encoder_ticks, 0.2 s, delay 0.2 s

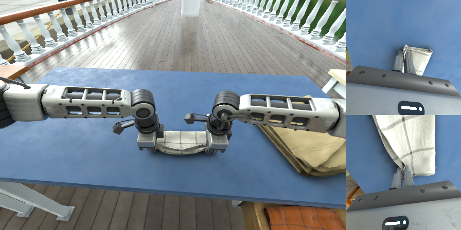R joints 75 36 -95 106 -108 77 -18, 410 -112 815, 5 4 -100, 100 -1 5, 7. L joints 79 30 -100 103 75 -74 -15, 409 83 815, 4 -4 -100, 100 0 4, 6. Torso joints 393. Base. Head 2 45. Camera 120 3 1268, 71 3 -71, 4 -100 0
2899,2460,966,3249,824,2925,1844,7,2946,2394,910,3222,2902,1201,1883,6,393,0,0,2048,2071,2561

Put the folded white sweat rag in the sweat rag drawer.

2921,2469,980,3267,834,2941,1842,7,2966,2404,924,3243,2907,1185,1889,7,393,0,0,2048,2071,2561
